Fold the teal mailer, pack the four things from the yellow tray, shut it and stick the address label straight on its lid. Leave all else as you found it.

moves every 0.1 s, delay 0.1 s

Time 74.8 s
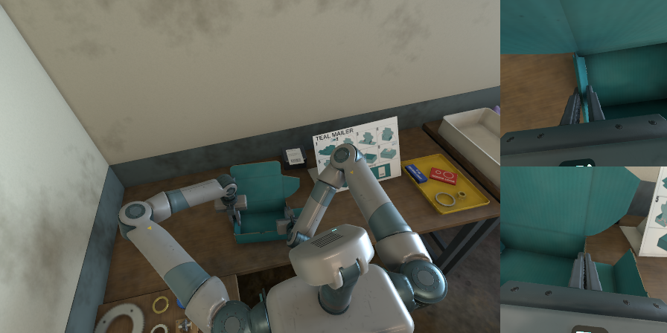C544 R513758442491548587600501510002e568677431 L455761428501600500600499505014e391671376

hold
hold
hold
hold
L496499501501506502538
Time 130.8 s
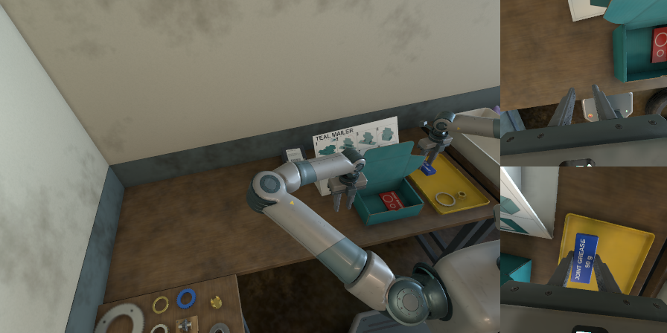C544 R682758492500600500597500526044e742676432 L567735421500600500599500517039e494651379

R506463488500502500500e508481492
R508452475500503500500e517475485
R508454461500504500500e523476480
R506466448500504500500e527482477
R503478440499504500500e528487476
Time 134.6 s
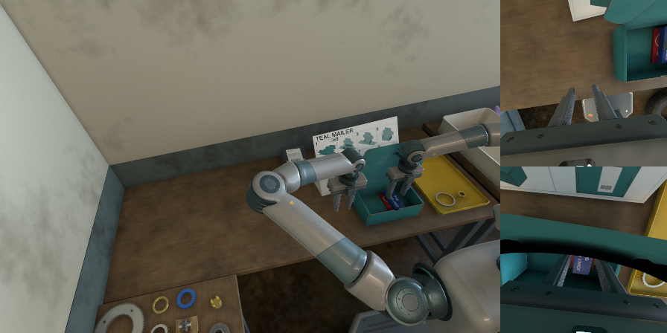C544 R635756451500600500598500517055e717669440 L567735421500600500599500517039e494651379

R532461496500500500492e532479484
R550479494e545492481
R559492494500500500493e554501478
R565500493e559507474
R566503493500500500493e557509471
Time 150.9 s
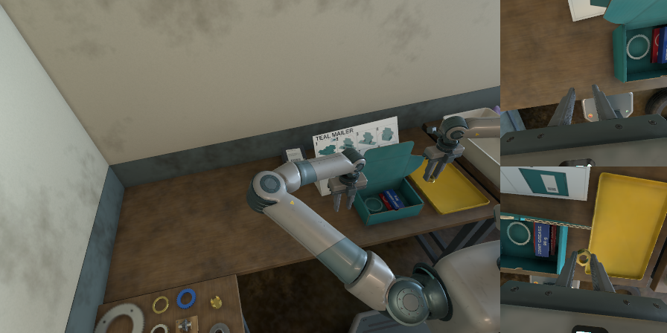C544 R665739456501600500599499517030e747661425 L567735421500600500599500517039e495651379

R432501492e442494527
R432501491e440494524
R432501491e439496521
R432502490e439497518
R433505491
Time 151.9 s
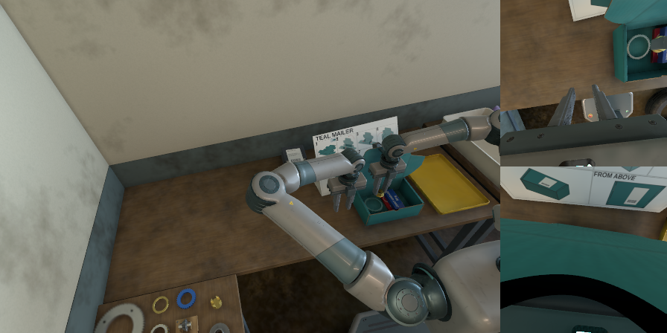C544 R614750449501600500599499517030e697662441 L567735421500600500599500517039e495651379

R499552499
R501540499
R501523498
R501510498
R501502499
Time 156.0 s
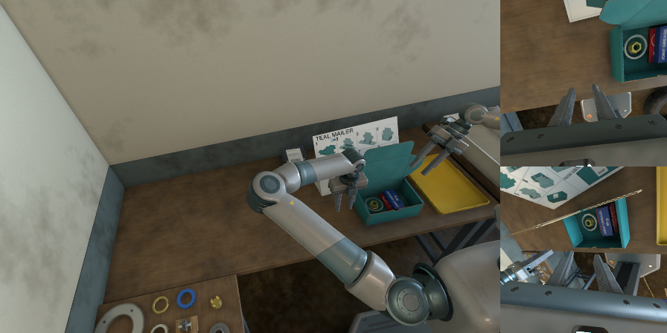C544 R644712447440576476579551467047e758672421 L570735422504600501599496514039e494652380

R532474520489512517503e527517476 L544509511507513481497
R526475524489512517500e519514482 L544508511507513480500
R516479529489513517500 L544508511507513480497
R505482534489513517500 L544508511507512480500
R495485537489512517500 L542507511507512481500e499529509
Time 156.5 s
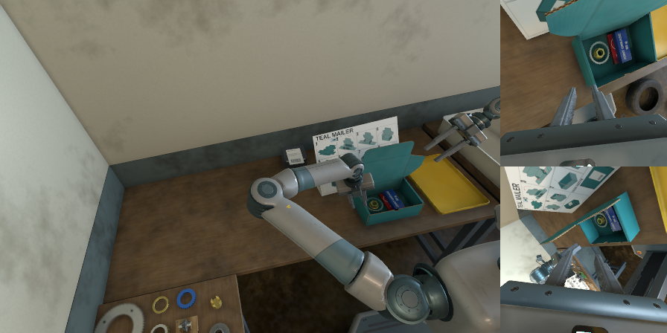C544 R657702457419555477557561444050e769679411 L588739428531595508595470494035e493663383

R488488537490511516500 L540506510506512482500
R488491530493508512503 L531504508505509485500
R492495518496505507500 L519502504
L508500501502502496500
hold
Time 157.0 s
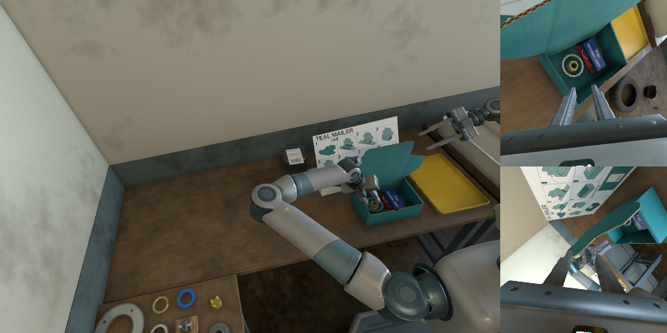C544 R654697471408535483536561429053e767685414 L603742433553585509584450478035e493674386

hold
hold
hold
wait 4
R498499498 L500499498
L500500498
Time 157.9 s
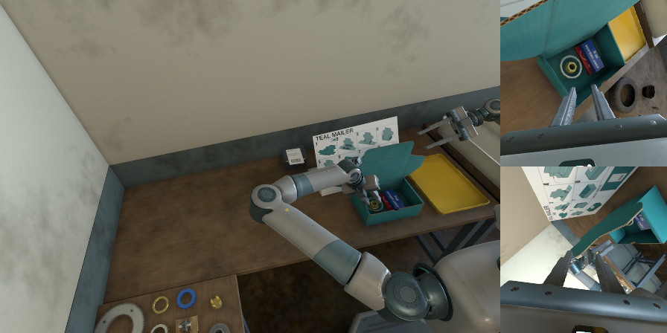C544 R653697471407534484535561429053e767686414 L603742433553584509583450477035e493674387

R498498498
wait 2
R499499498 L500499499
hold
R497500499 L500500499
R487504500499500500500 L500503499
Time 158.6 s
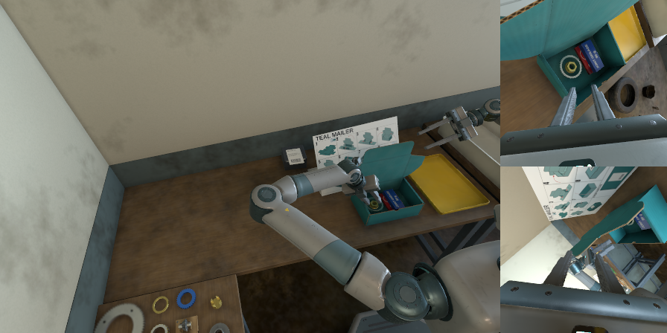C544 R653697471407534484535561429053e767685414 L603742432553584509583450477035e493674387

R475508500498500500500 L500507499
R466511498 L499509499
R465512496 L499509499
R475508496 L499508499
R488503496501500500485 L500506499
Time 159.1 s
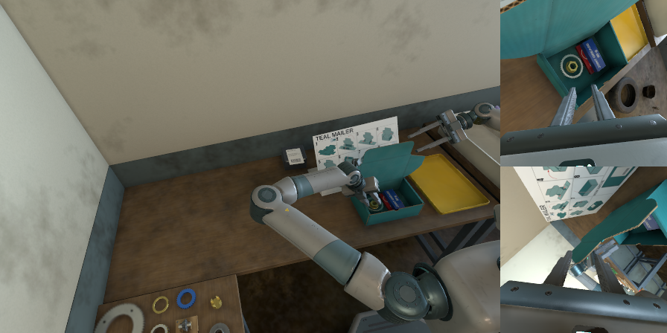C544 R643701470408534483535560428053e762687418 L603745433553584509583450477035e493676387

R497500493507498501500e500500500 L500504499
R501500489515495502486e504503497 L500502499
R502501486521493503500e506504494
R502502485523492502500
R502504485523492501500
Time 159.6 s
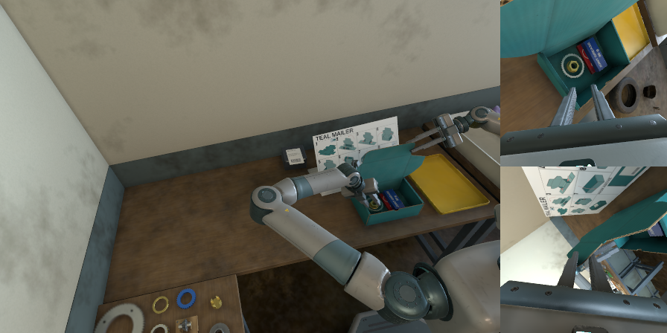C544 R641702467407534484536569438025e763688418 L603746433553584510583450477034e493676387

R502506486524492501500
R503508487524492500500
R503510488525492499500
R503512489525492498500
R502514491525493497500
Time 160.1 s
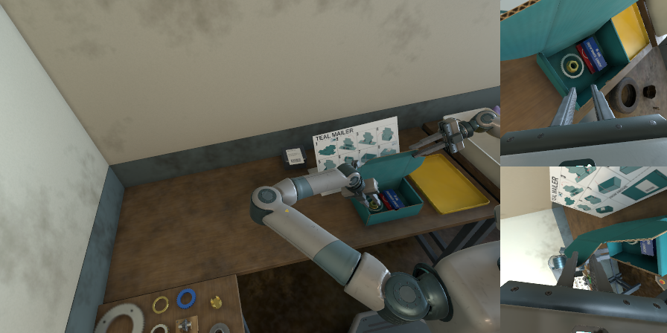C544 R642704461408537486539588472026e767691414 L603747432554584510583450477034e493677387

R502515492525494496500
R502515492525494496500e507499493
R501515493525495495500e506499493 Le501501501
R501516495525496495500e506499493
R501516497525497495500
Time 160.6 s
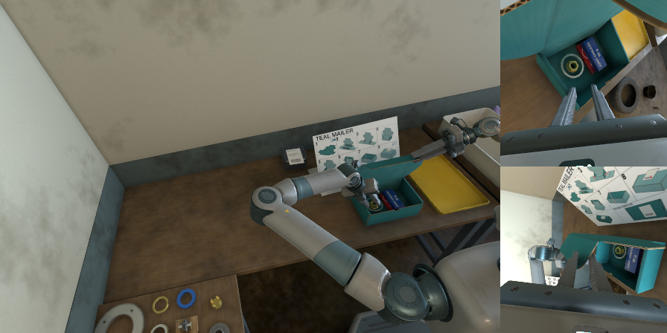C544 R642709458410543493543590505025e770691411 L603747432553584510583450477034e493677387

R500517498525498495500
R500517499524499494500
R500516500524499494500
R500516502524500494500
R499515504525501494500
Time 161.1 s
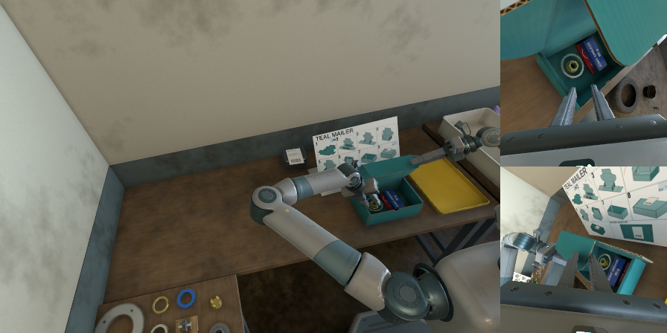C544 R643715457413548507547580537024e773692407 L603747432553584510583450477034e493677387

R499515506525502495500
R499513506524502495500
R501506503517502497500 L499499499
R503498501508501497505e502493498 L499495499
R505489500501499494500 L495480500500501500500
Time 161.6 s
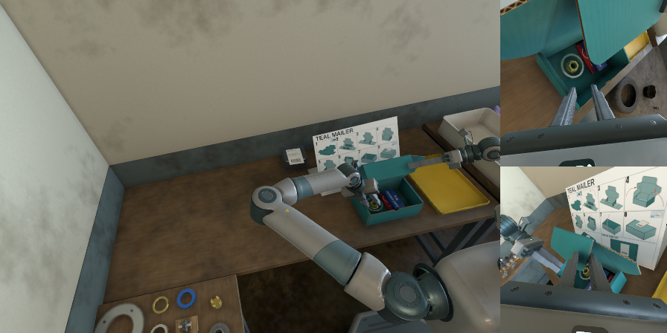C544 R643721459416547525552560561024e775692405 L603747432553584510583450477034e493677387

R506481500497497489512 L489464501501502501496
R505474502495495486500 L478452504502503503500e492477486
R505468504495494484511 L469449506503504504500e491473482
R506463507494494484500 L462449508503504505500
R510461509494494483508 L460451509503505506503
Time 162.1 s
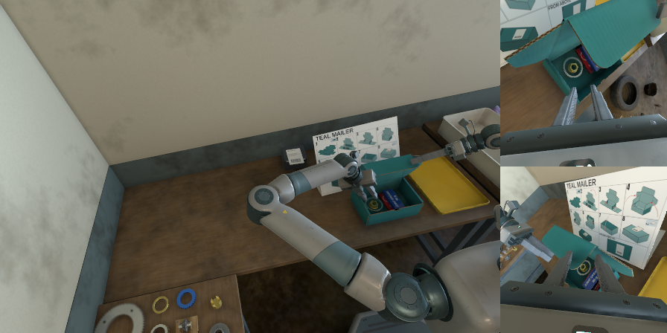C544 R645713461422560520557554562052e772684408 L597733434551585510584452474031e490670383

R523472507494494482500 L461454517503505506500
R536488505493493481509 L466459525503506507528
R542506507492492479500 L475471537503506507500
R538517513492492479507e480486517 L484482546503505506515e521490522
R528525518493492480500 L491493547503504505500
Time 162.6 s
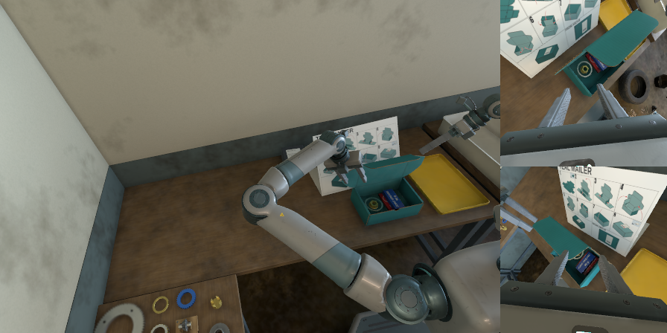C544 R655704464440579507564543564069e765674415 L582715442545589509585461465061e489662378

R518527521494494482500 L494499540502503504500
R510519514496496487500 L497500525502502503500
R504509507
hold
hold
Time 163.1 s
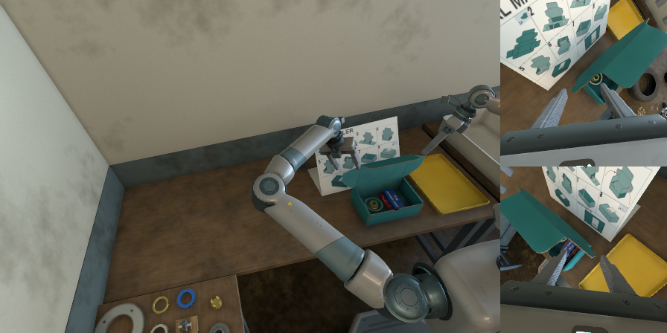C544 R663713472459591496567533566076e755671422 L579713457540591509585466460076e496661386

hold
hold
hold
R500500499
R500500499
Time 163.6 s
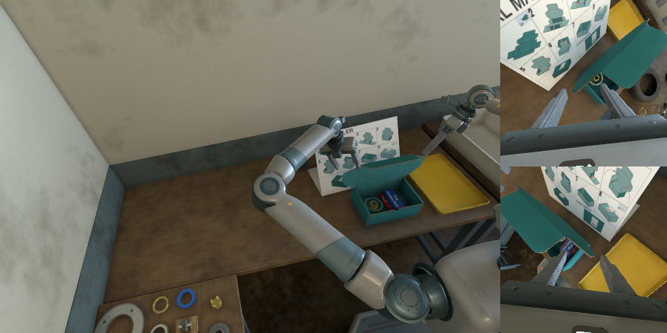C544 R663713472460591496567533566076e755670422 L579713457540591510585467460076e496661386

R500500500
hold
hold
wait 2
R494507499499499500500 L504508500499499500500
R487515500498499500500 L509516502498499500500
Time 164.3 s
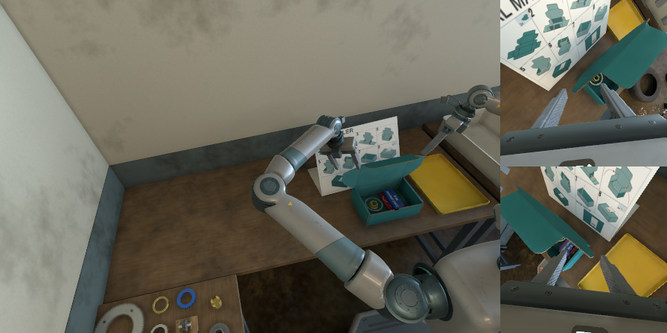C544 R663713472460591496567533566076e755671422 L579713457540591510585467460076e496661386

R481522499 L516523503498499500500
R480523499499499500500 L518524503
R489518498 L511519500
R499512497501500500497 L501512497500500500497e500505501
R507507494500501500500e506503496 L494507492501499500500
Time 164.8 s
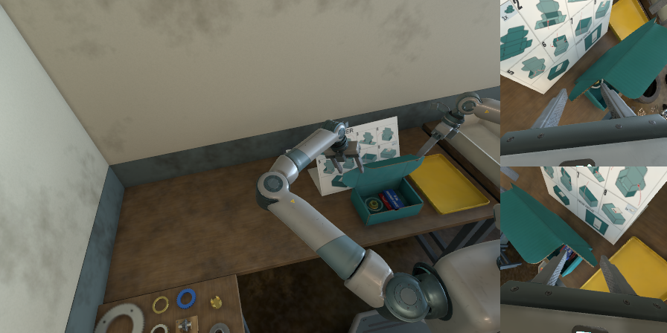C544 R657721472460591493566534567076e751674426 L584722458540591508586466462076e499664391

R508504491500502500500 L495504487502498500497
R505501488500504500497 L498502485502495500500
R502501486500507500500 L501501485501492500497
R500501485500512500497 L503500486500488499500
R499500485500517501500 L506500486500484499497
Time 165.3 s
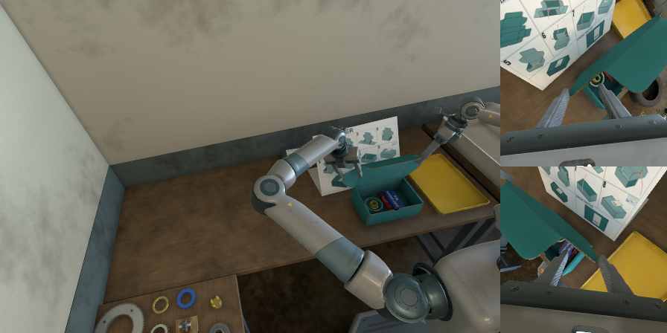C544 R659724469460591495569534564070e755675423 L583724454539591512588467465067e495664387

R497500486500521502497 L508500487500480498500
R494499486499522503500 L510499488500478497497
R491498486498521505497 L512499490500478494500
R489498487497520507500 L513498491500480492497e496495493
R488498487496517510497e510504491 L514500491499483489500
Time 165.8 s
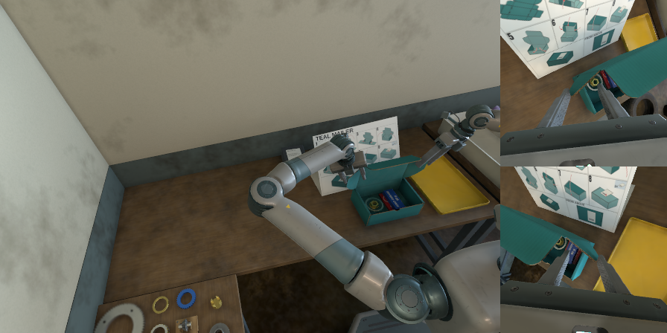C544 R659724463458591507584536541064e761674418 L586724449536590523593465491063e493661383

R487499488494515512500e510505491 L515500492497486487497
R486500489491511514497 L516501494495489484500
R484500491488508515500 L516500496493492482497
R484500493486505515497 L516500497491495482500
R484499494485502513500 L516499498489498483497
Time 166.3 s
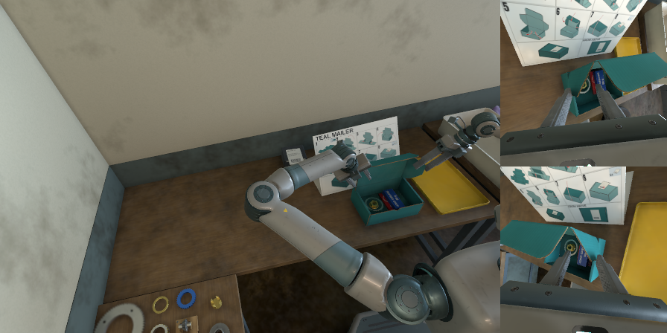C544 R653724458444583506582554517056e766678415 L593724447549583527583446513056e489665380

R484500494483499512497 L516500500487501484500
R485500496482497510500 L515500501486503485497
R489500498486497507497 L510500501490503489500
L506499500495501494497
R497499498498499502497
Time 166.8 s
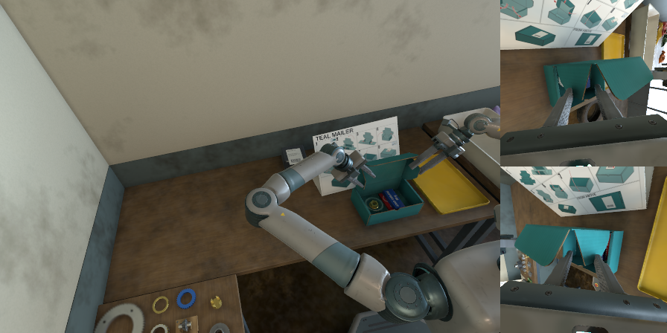C544 R648724457434574487574567503050e762683418 L598725447566574512571433523047e490674383

L501498498500500499497
R500499498501500500497 L500499498
R500499499 L500500499500500499497
R500499499500501500497
L500500499500500500497
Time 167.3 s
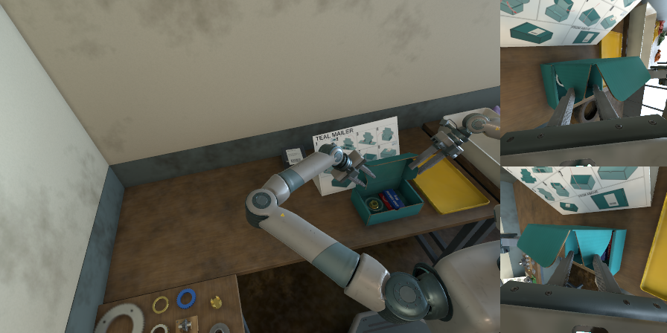C544 R647724456433573486574568504045e762683418 L599724447567573512570432523042e489675383

R500499499500500500497 L500499499
L500499499500500500497
R499499499500500500497
R499499499 L500499499500500500497
R499499499500500500497
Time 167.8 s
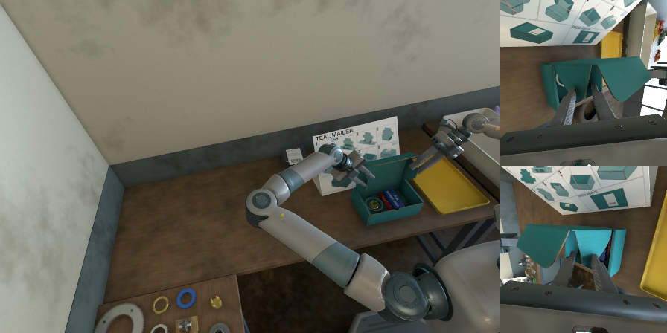C544 R647724456433573486574568503036e762683418 L599725447567573512570432523036e489675383

L500499499500500500497
R500499499500500500497
L500499499500500500497
R500499499500500500497
L500499499500500500497
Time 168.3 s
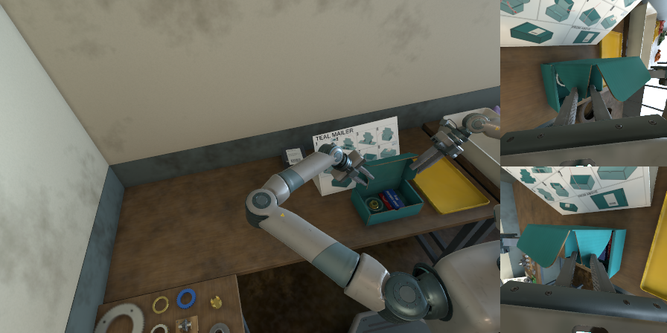C544 R647724456434573486574567503031e762683418 L599724447567573512570432523028e489675383

R499499499500500501497
L500499499500500500497
R499499499500500500497
L500499499501500500497
R500499499500500500497
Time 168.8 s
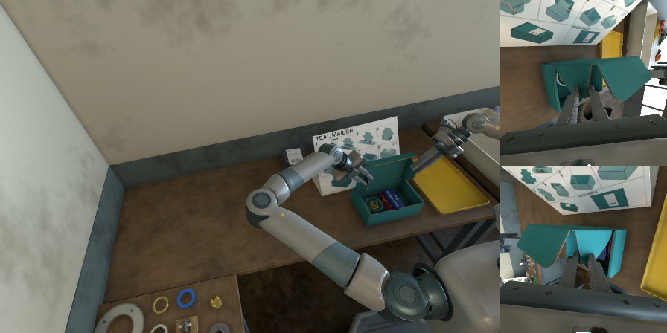C544 R647724456433573486573568503022e762684418 L598724447567574511570433523022e490674383

L500500499500500499497
R501500499500501500497
hold
R500500499
hold
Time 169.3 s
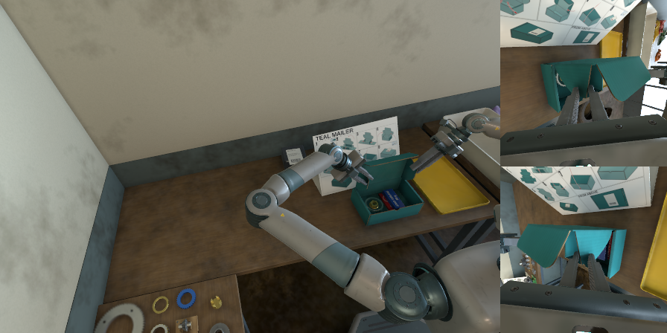C544 R647724456434573486574567503021e762683418 L598724447567573511570432523021e490675383

R500500499500500501500
hold
hold
hold
R501503494505501501496 L501503495506499501496
R502506490511501502508 L502506490511499502508
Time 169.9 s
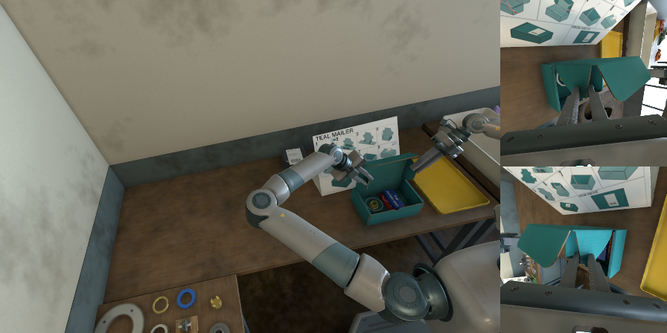C544 R647724456433573487573568504021e763684418 L598725447567573513570432522021e489675382

R502508486514500502500 L503508487514499502500e490496487
R502508486514500503500 L503508486514500502500e491497488
R501508488513500503500 L502508488513500501500e493496489
R502508489512500502500 L502508488513500502500e494498491
R502509489512500502500 L502509489512500502500e494500492
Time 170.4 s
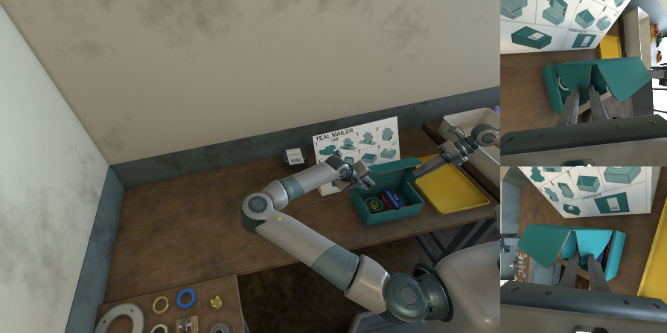C544 R648728451430571502571569518021e770686410 L599728442564572528573432508021e486672377

R501510490512500502500e512503486 L502509489512500502500
R501510490513501502500 L502510489513501502500
R501511490513500502500 L503510489513501502500
R501512490513500502500 L503511490513501502500
R501512491513500503500 L502511491512500501500
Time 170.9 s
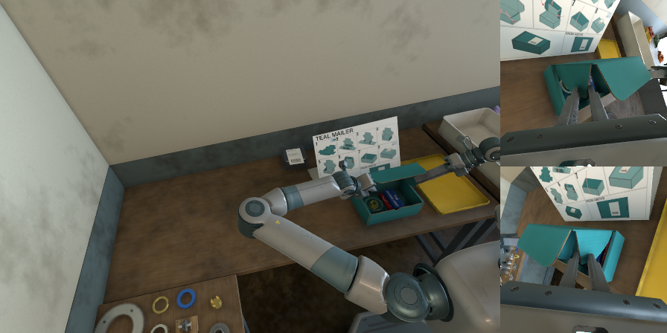C544 R649731447428568514568567530020e775687405 L600732438561568540576435496021e484674374

R501512492513500503500 L502511491512500501500
R501512492513500502500 L502512491512500501500
R501516491516500503500 L503515490
R501518491518500503500 L502517490502500500500
R501514492514500503500 L502513492
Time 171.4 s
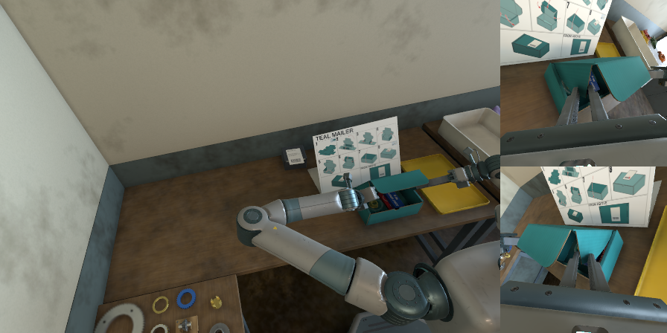C544 R650738444425559529565561545020e781693397 L601738434559563550577438487021e482684373

R501508495508500502510 L501507496
R501503498503500501508
R503500499500500500500
R515491494
R527481491498500499500
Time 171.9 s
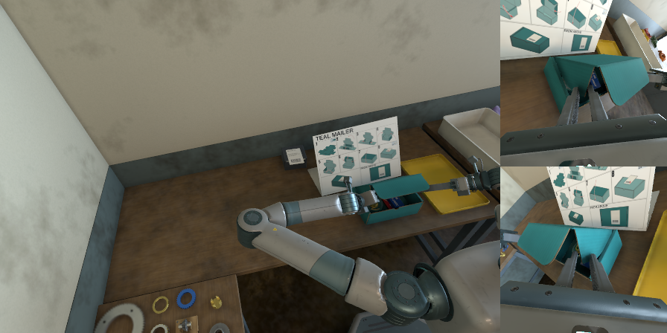C544 R651740443424556533564559549028e782695394 L601740433560563550577438487020e482686373

R529474500494501494500
R523470514488501490500
R515468524484501486500
R511468527482501485500e475469540
R507469525482501484500e471468544
